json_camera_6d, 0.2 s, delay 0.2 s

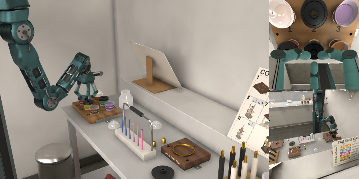R -255 45 1680, 3 93 36, 1 36 -93, 19, tips 0 -18 136, 16 9 137, -16 9 136. Base. Camera 736, -3 -93 -36
{"arm": {"position": [-0.255, 0.045, 1.680], "rotation": [0.999, -0.033, 0.000, 0.012, 0.361, -0.932], "gripper": 0.019, "thumb": [0.000, -0.018, 0.136], "index": [0.016, 0.009, 0.137], "middle": [-0.016, 0.009, 0.136]}, "base": [0.000, 0.000, 0.000]}

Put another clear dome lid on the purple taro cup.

{"arm": {"position": [-0.255, 0.045, 1.680], "rotation": [0.999, -0.033, 0.000, 0.012, 0.361, -0.932], "gripper": 0.136, "thumb": [0.000, -0.080, 0.153], "index": [0.070, 0.041, 0.153], "middle": [-0.070, 0.041, 0.153]}, "base": [0.000, 0.000, 0.000]}
